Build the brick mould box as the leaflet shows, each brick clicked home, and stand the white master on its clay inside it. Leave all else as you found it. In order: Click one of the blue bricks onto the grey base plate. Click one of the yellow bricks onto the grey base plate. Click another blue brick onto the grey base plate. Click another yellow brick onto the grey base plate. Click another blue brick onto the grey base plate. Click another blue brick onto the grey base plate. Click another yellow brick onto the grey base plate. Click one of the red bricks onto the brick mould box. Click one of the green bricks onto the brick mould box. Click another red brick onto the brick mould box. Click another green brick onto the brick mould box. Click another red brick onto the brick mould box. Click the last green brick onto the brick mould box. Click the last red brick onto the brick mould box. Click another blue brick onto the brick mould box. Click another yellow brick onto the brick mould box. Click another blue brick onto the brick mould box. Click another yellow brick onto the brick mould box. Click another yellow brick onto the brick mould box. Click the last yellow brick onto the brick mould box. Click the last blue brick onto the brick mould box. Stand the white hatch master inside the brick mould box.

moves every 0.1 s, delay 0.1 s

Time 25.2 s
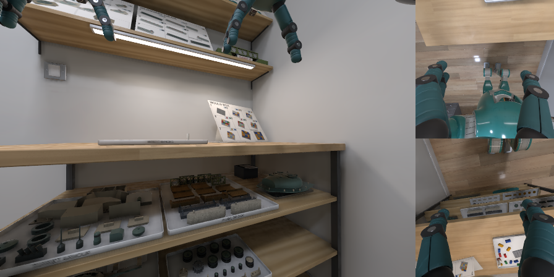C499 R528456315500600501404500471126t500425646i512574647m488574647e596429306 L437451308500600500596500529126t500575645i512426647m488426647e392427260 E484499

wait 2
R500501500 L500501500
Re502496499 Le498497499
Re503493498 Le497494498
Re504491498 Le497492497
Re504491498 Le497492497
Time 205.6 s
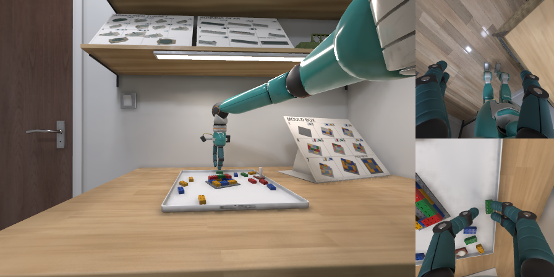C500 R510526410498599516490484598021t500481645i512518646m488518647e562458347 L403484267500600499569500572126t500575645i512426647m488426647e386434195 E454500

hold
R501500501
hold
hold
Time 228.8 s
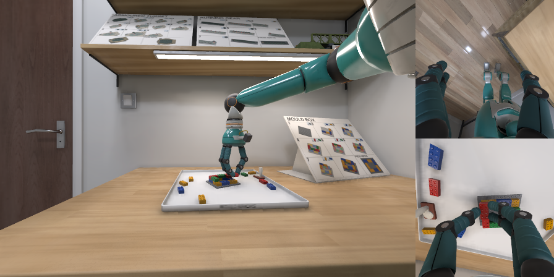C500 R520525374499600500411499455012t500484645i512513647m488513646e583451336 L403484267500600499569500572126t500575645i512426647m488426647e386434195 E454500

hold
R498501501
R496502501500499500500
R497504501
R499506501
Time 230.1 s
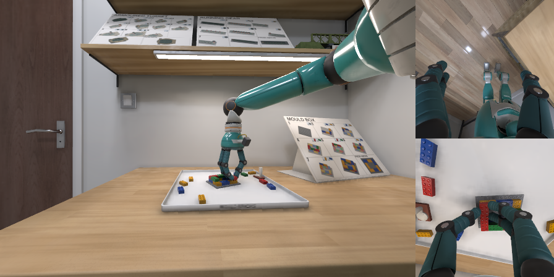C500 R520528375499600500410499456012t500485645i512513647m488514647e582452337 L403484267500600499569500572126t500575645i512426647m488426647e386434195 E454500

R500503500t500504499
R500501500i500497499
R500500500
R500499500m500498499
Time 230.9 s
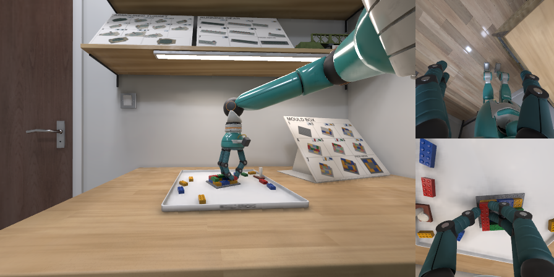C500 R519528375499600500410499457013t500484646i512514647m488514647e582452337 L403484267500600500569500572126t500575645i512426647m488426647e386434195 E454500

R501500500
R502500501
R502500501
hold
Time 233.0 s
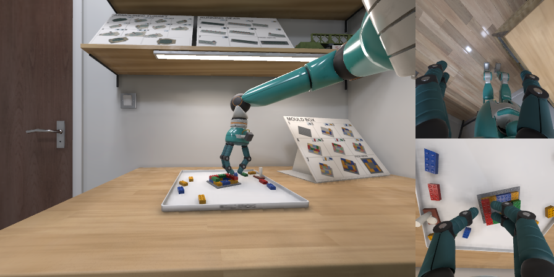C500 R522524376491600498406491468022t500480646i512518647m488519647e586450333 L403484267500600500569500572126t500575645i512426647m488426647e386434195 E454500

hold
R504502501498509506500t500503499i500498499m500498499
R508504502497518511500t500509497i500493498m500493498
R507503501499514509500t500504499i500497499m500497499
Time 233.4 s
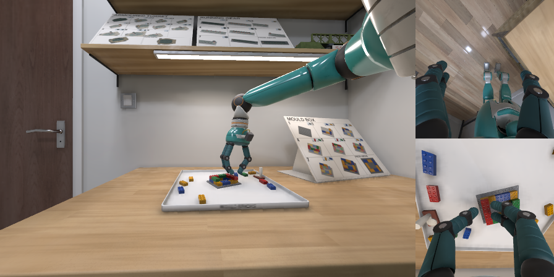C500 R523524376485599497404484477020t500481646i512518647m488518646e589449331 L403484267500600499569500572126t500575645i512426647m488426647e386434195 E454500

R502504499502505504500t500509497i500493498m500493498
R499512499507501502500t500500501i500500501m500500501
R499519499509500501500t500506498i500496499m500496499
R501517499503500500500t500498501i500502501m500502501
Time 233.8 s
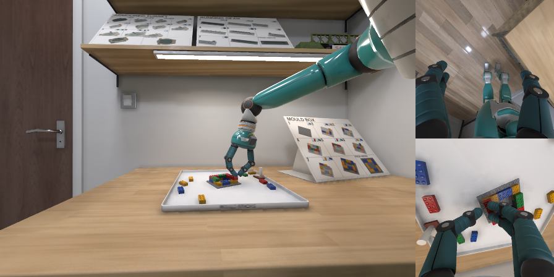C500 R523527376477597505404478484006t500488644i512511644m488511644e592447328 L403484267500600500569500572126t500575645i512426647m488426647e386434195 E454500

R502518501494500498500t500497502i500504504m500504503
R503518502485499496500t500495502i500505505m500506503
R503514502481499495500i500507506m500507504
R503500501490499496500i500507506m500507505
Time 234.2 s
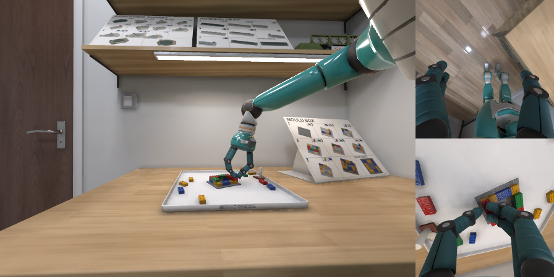C499 R523527377477597494404477486009t500485645i512511644m488511643e588450333 L403484267500600500569500572126t500575645i512426647m488426647e386434196 E454500

R502485500501499496500i500508505m500507506
R493481500508499490500
R485486501509500484500i500499499m500499500
R487495502506500488500i500497498m500496498
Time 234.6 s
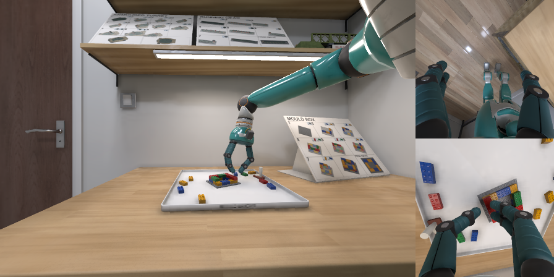C500 R522522376488599496402488485017t500484645i512518649m488519649e585450334 L403483267500600500569500572126t500575645i512426647m488426647e386434195 E454500

R495499502
Ri500498499
Ri500499499
hold
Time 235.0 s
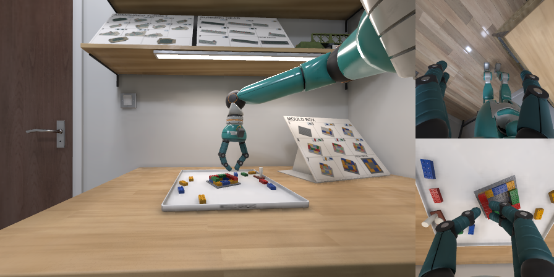C500 R520521377495600500401495485014t500484645i512515647m488515647e584451335 L403483267500600499570500572126t500575645i512426647m488426647e387434195 E454500

R499500500500500499500
R500500500500501499500t500498500i500503500m500502500
R501500501500503500500
R502501503500509500500t500498500
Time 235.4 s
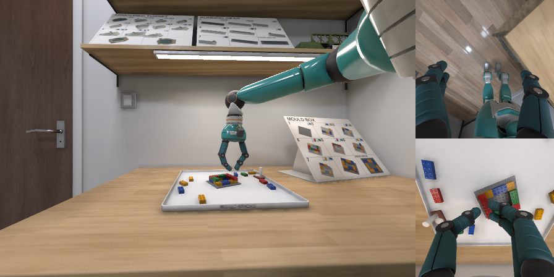C500 R520521377496600500401496486015t500484645i512515647m488515647e583451336 L403484267500600499569500572126t500575645i512426647m488426647e386434195 E454500

R503502505500518500500
R505502507500526500500
R507502508500532500500
R507503509500535500500
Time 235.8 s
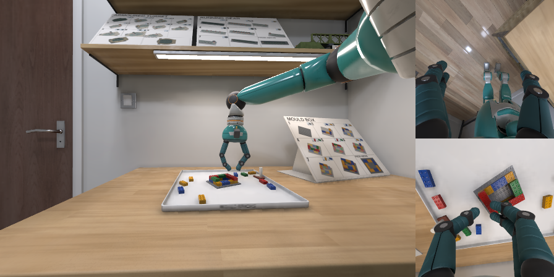C500 R521522380496600501402496517018t500482645i512517647m488517647e584451336 L403484267500600499569500572126t500575645i512426647m488426647e386434195 E454500

R507503510500536499500
R506503510500537499500
R506503509500537500500
R507503509500536500500
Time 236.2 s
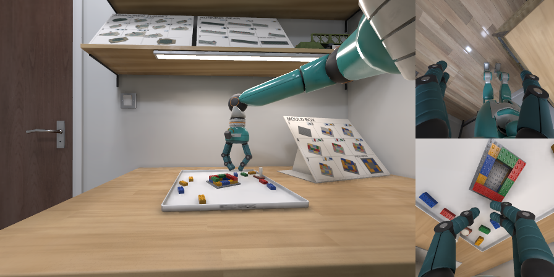C500 R524523384498600502425497566018t500482645i512517647m488517647e583451336 L403484267500600499569500572126t500575645i512426647m488426647e386434195 E454500

R507502509500536500500
R507503510500537500500
R507503510500537500500
R507503510500536500500
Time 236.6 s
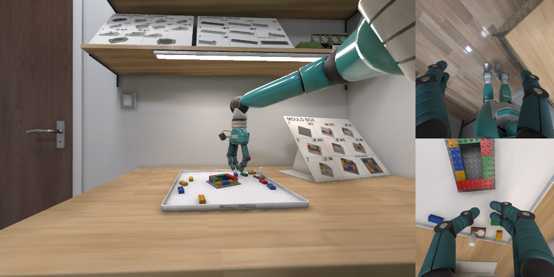C500 R528524388499600503471497596018t500482645i512517647m488517647e582452337 L403484267500600500569500572126t500575645i512426647m488426647e386434195 E454500

R507503509500536500500
R507503509499537500500
R507502509499536500500
R507502510500536500500
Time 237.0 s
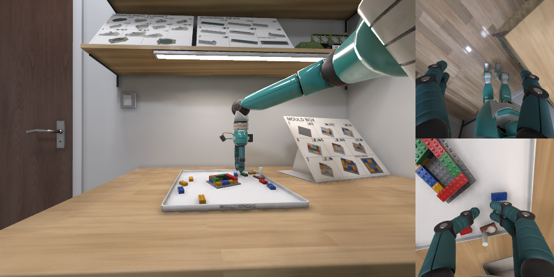C500 R531525392500600502526498597018t500482645i512517647m488517647e581453338 L403484267500600500569500572126t500575645i512426647m488426647e386434195 E454500

R507503510500537500500
R507503510500537500500
R507503509500536500500
R506503509500534500500
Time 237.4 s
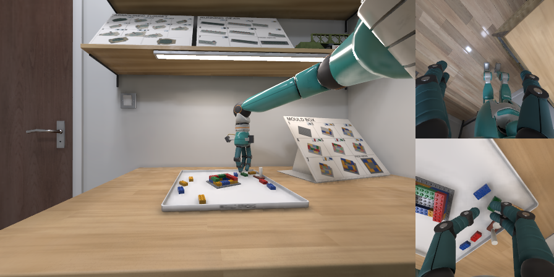C500 R534526397501600501573499569018t500482645i512517647m488517647e580454339 L403484267500600499569500572126t500575645i512426647m488426647e386434195 E454500

R505502508500529500500
R504501506500522500500e496499502
R503501503500512500500
R501500501500505500500
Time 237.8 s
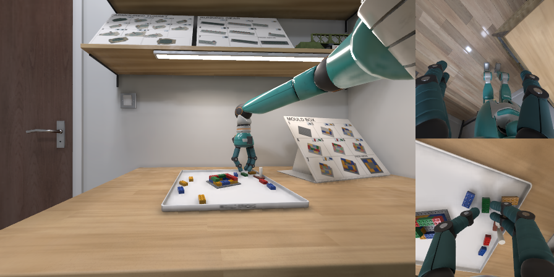C500 R536527399501600500593499536018t500482645i512517647m488517647e579455340 L403484267500600499569500572126t500575645i512426647m488426647e386434195 E454500

R501501500
hold
hold
R500501499
R500502498
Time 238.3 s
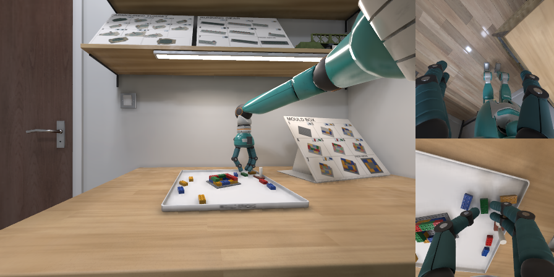C500 R536527400501600500594499534018t500482645i512517647m488517647e579455340 L403484267500600499569500572126t500575645i512426647m488426647e386434195 E454500

R501503498500501500500
R501503498
R501506499
R501510500
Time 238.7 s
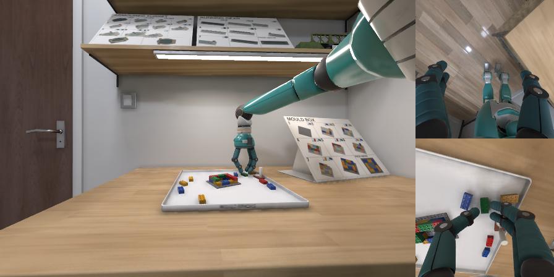C500 R536529399501600500594499533018t500482645i512517647m488517647e579455339 L403484267500600499569500572126t500575645i512426647m488426647e386434195 E454500

R500510500
R500507500
hold
hold
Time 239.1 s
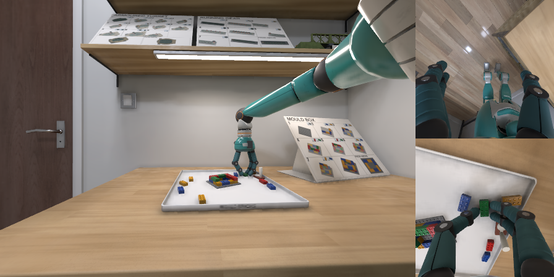C500 R536532399501600501594499533018t500482645i512517647m488517647e579455340 L403484267500600500569500572126t500575645i512426647m488426647e386434195 E454500

hold
R500502500t500504500i500495500m500495500
R500501500
Rt500504500i500495500m500494500
R500501500t500501500i500499500m500499500
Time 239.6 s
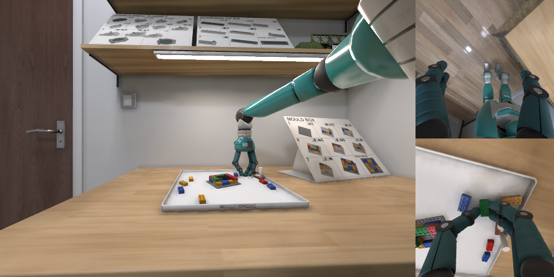C500 R536532399501600500594499533013t500484646i512514647m488514647e579455340 L403484267500600499569500572126t500575645i512426647m488426647e386434195 E454500

Rt500504498i500497498m500497498
Rt500507497i500495498m500495498
Rm500495498
Rm500495498
hold
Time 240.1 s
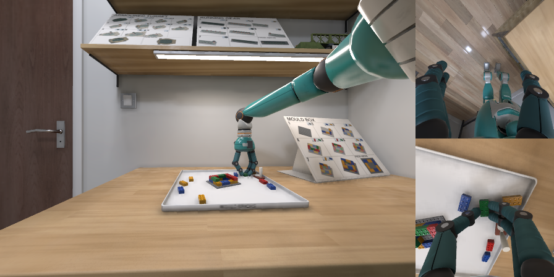C500 R536532399501600500594499533012t500485645i512514647m488513647e579455340 L403484267500600500569500572126t500575645i512426647m488426647e386434195 E454500

hold
R500498500
R500495500
R500488500501498500500
R499483499500494500500
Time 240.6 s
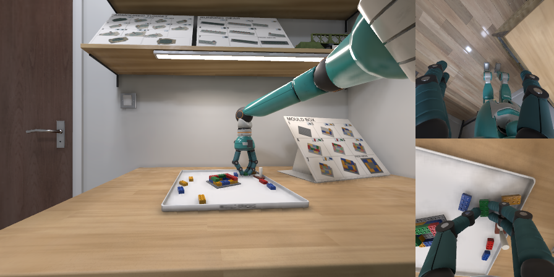C500 R536529399501600501594499534012t500485645i512514647m488513646e579455339 L403484267500600499569500572126t500575645i512426647m488426647e386434195 E454500

R497485497500485500500
R496491495500476500500
R495496494500468500500
R494499493500464500500
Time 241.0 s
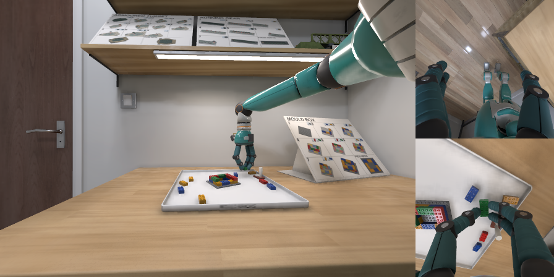C500 R535525397501600501577498563012t500485645i512514647m488513646e581453338 L403484267500600499569500572126t500575645i512426647m488426647e386434195 E454500

R494500492500462500500
R494500492499462500500
R494500492499462500500
R494500492500462500500
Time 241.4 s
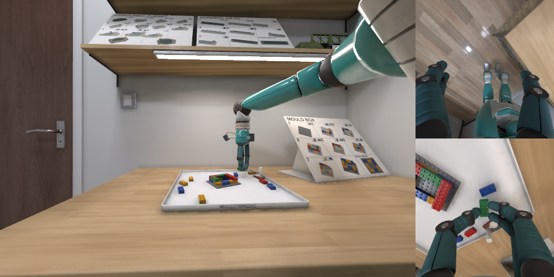C500 R532525393500600501530499595012t500485645i512514647m488513646e581453338 L403484267500600499569500572126t500575645i512426647m488426647e386434195 E454500

R495500493500462500500
R494500493500462500500
R494500492500462500500
R494500492500462500500
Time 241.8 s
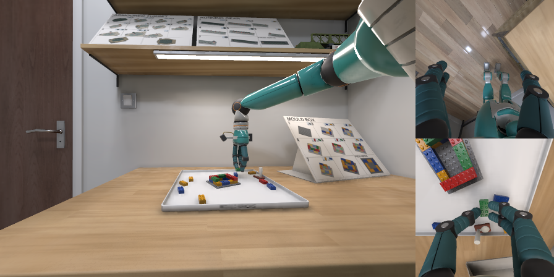C500 R529525390500600502473498596012t500485645i512514647m488513646e582452337 L403484267500600499569500572126t500575645i512426647m488426647e386434195 E454500

R494500493499462500500
R494500492499462500500
R494500492500462500500
R494500492500462500500
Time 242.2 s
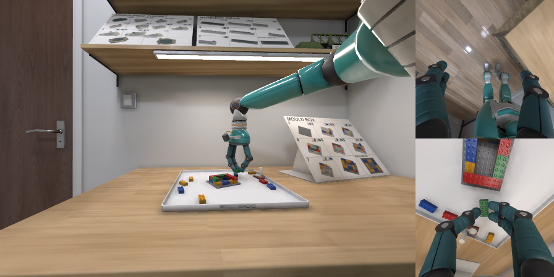C500 R527525387499600501425499566012t500485645i512514647m488513646e582452337 L403484267500600499569500572126t500575645i512426647m488426647e386434195 E454500

R494500493500462500500
R494500493500462500500
R494500492500462500500
R494500492499462500500
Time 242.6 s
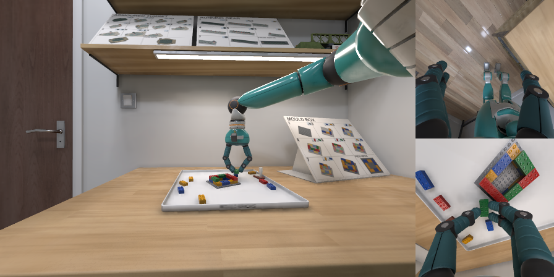C500 R524525383499600501401499515012t500485645i512514647m488513646e582452337 L403484267500600499569500572126t500575645i512426647m488426647e386434195 E454500

R494500492499462500500
R494500492500461500500
R494500493500461500500
R494500493500462500500
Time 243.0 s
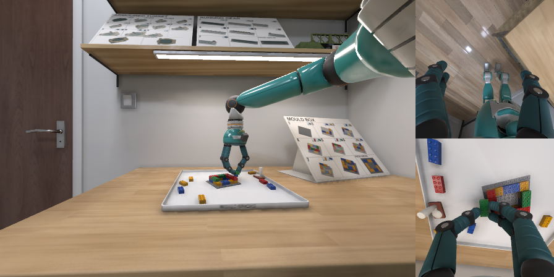C500 R522525380499600500409499458012t500485645i512514647m488513646e582452337 L403484267500600499569500572126t500575645i512426647m488426647e386434195 E454500

R494500492500462500500
R494500492500462500500
R494500492499462500500
R494500493499462500500
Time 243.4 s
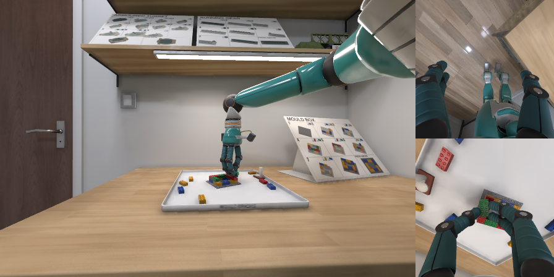C500 R519525376500600499447499415012t500485645i512514647m488513646e582453337 L403484267500600499569500572126t500575645i512426647m488426647e386434195 E454500

R494500492500462500500e498498500
R494500492500462500500e498497500
R494499493500462501500
R494501493500462500500
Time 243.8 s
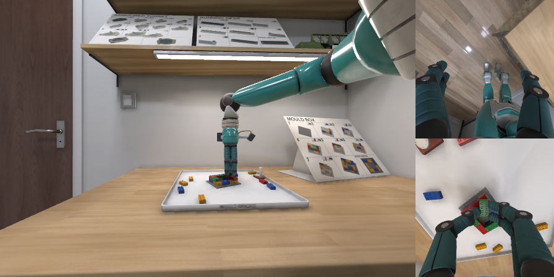C500 R516524373500600499502499400012t500485645i512514647m488513646e581452338 L403484267500600499569500572126t500575645i512426647m488426647e386434195 E454500

R495501494500466500500
R496501494500472500500
R497501496500482500500
R498500498500491500500
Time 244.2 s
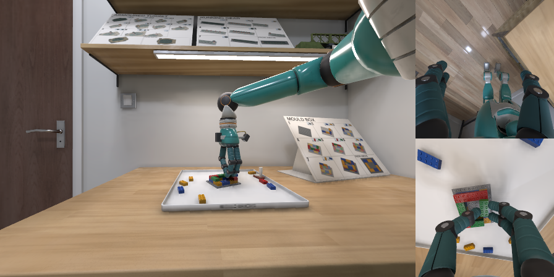C500 R514525371501600500542499409012t500485645i512514647m488513646e580452338 L403483267500600499569500572126t500575645i512426647m488426647e386434195 E454500

R499500499500496500500
hold
hold
R500500499
R500501499
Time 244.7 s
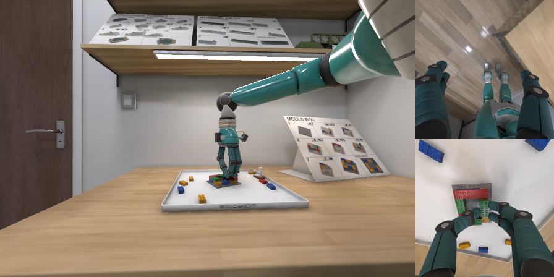C500 R514525370501600500546499411012t500485645i512514647m488513646e580452338 L403483267500600499569500572126t500575645i512426647m488426647e386434195 E454500

R500504499
R500507499
R500507500
R500505500
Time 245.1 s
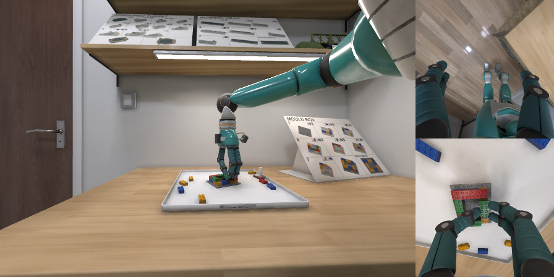C500 R514527370501600499545499411012t500485645i512514647m488513646e580453339 L403484267500600499569500572126t500575645i512426647m488426647e386434195 E454500

hold
hold
hold
R500500501m500497499
R500501501t500505498
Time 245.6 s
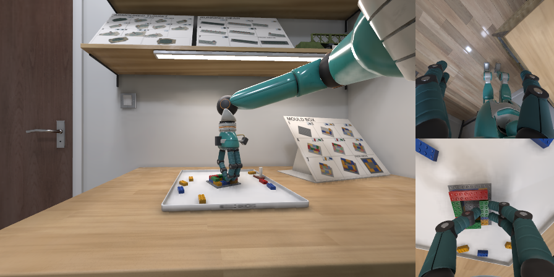C500 R514528370501600500546499411012t500485645i512514647m488513646e580453339 L403483267500600499569500572126t500575645i512426647m488426647e386434195 E454500

R500502501t500504499i500496499
R500503500m500497500
R500501500m500498500
R500499500i500497499
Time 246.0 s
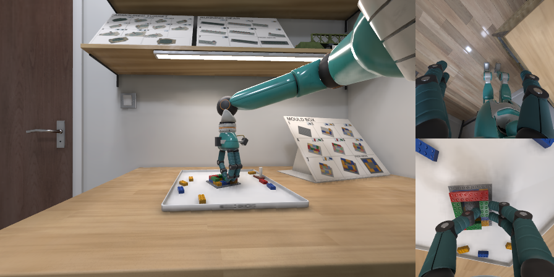C500 R514528370501600500546499411012t500484645i512514647m488514647e580453339 L403483267500600500569500572126t500575645i512426647m488426647e386434195 E454500

Rt500504499
R500499501
R500501501
R500503500
R500501500
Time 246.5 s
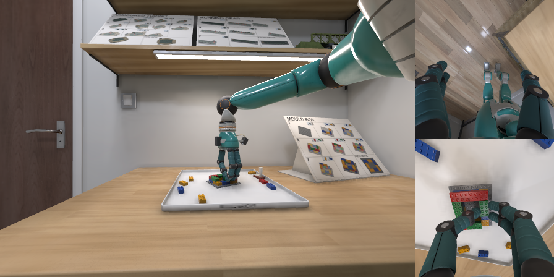C500 R514528371500600500546499411013t500485645i512514647m488514647e580453339 L403483267500600499569500572126t500575645i512426647m488426647e386434195 E454500

R500499500
R499499501
hold
R499500501
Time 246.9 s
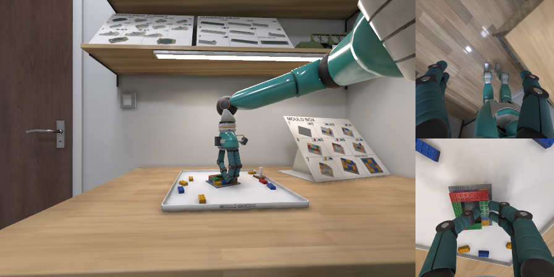C500 R514528371501600499546499411013t500484646i512514647m488514647e579453339 L403484267500600499569500572126t500575645i512426647m488426647e386434195 E454500

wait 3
Rt500502499i500499499m500499499
Rt500501500i500499500m500499500
Rt500498500i500501500m500502500
Rt500497500i500503500m500503500
Rt500496500i500504500m500504500
Rm500504500
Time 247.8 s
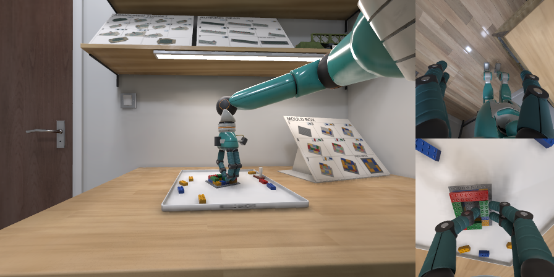C500 R514528371501600500546499411017t500482646i512516647m488516647e579453339 L403483267500600499569500572126t500575645i512426647m488426647e386434195 E454500

Rt500499500
Rm500501500
R500497501500501500500
R500492501500502500500
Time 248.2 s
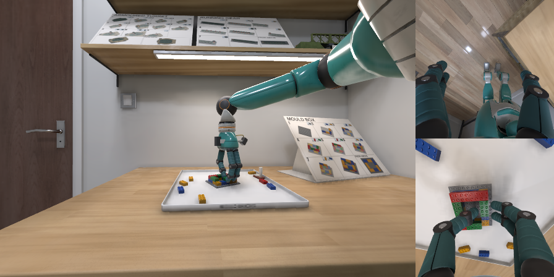C500 R514527371501600499545499411022t500480646i512519647m488519647e579453339 L403484267500600499569500572126t500575645i512426647m488426647e386434195 E454500

R500489502500505500500m500499499
R500491504500509500500
R500495504500509500500
R500499502500505500500
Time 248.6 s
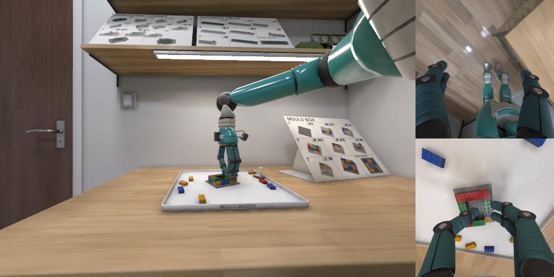C500 R514524372500600500535499406021t500480646i512519647m488518646e579453339 L403484267500600499569500572126t500575645i512426647m488426647e386434195 E454500

hold
hold
R500500504500510500500t500502499i500498499m500499500
R501500507500519500500t500509497i500493498m500494498
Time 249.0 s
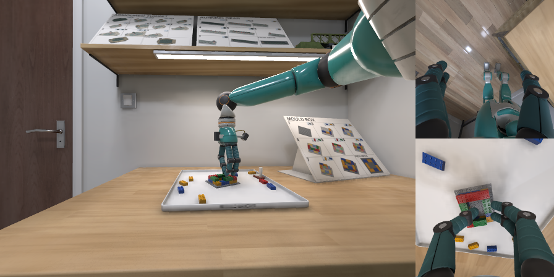C500 R514524373500600500528500404021t500481646i512518647m488518646e579453339 L403483267500600499569500572126t500575645i512426647m488426647e386434195 E454500

R501501505499514502500t500503499i500498499m500499499
R501504502499505504500t500508497i500493498m500494498
R502512499499501507500t500499502i500500501m500499501
R502518497499500509500t500503500i500498500m500498500
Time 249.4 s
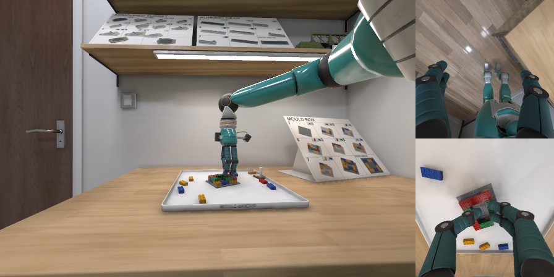C500 R514526374494600498516499401008t500488643i512512644m488513645e581453338 L403483267500600500569500572126t500575645i512426647m488426647e386434195 E454500

R502516498499500503500t500508497i500495499m500494498
R501517499500499495500t500512494i500493499m500493498
R499516501502499486500t500495502i500507505m500506504
R498511502503500481500t500491504i500512507m500510506
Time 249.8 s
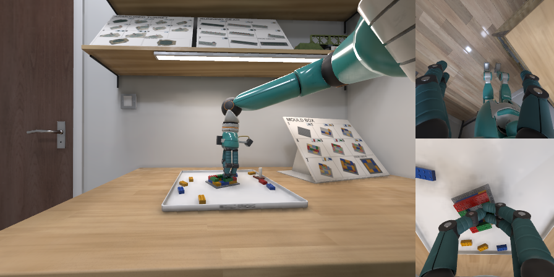C499 R514528374499600499516499401000t500494641i512504640m488504641e579454340 L403484267500600500569500572126t500575645i512426647m488426647e386434196 E454500

R498495504502500490500i500514508m500514508
R499482504499500501500i500515507m500515508
R499481496499500507500i500508504m500512506
R497488487500500507500i500499499m500501500
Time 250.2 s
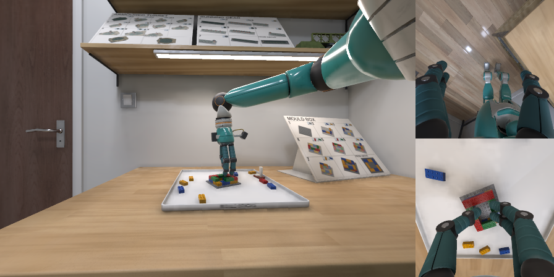C500 R514522373504600499516499401017t500485645i512519649m488519649e578453340 L403483267500600499570500572126t500575645i512426647m488426647e387434195 E454500

R498496490i500496498m500496498
R499499497i500496498
Rm500496498
Rm500498499
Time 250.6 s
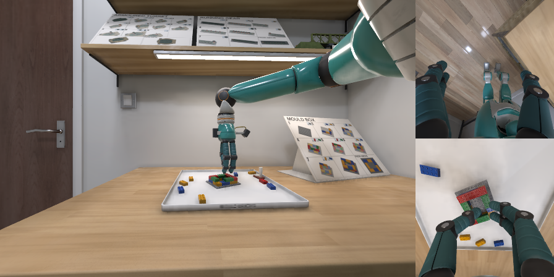C500 R513521371500600500516500401014t500485645i512515647m488515647e580452339 L403483267500600499569500572126t500575645i512426647m488426647e386434195 E454500

R501501500
R503506504
R505510508
R504509506499501502500
R502507502499501504500
